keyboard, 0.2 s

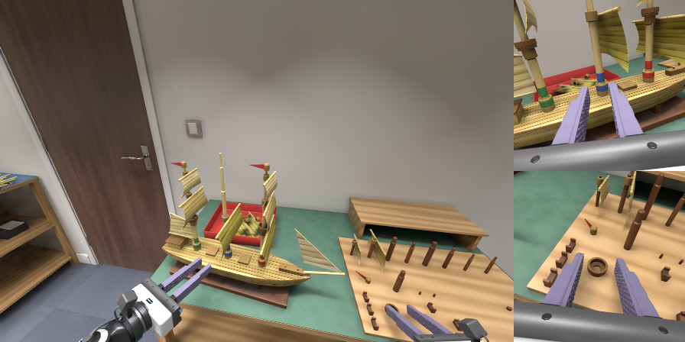R 397 569 333, -2 50 86, 100 0 3, 47. L -159 482 407, 56 9 83, 83 0 -56, 30. Base. Camera 624, 0 40 92, 100 0 0

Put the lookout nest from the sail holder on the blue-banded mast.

R> a1 f11 w9
